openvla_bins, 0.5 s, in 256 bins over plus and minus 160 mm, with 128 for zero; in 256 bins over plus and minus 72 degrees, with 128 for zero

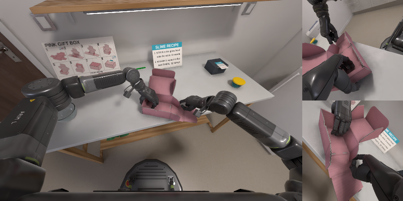R 211 61 593, 0 61 79, -49 -69 53, 0, tips 33 78 95, 29 111 121, 5 40 64, -10 37 59, -22 37 54. L -20 29 624, -10 59 80, -97 -24 5, 50, tips 15 -13 124, 21 -77 125, 4 -79 125, -13 -81 121, -27 -83 109. Base. Head 0 48. Camera 1331, 0 -61 -79

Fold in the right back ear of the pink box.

91 137 120 128 128 128 0 128 128 128 128 128 128 128 128 128 128 128 128 128 128 128 128 128 128 128 128 128 157 128 128 128 128 126 128 128 126 129 128 128 128 128 128 128 128 128 128 128 128
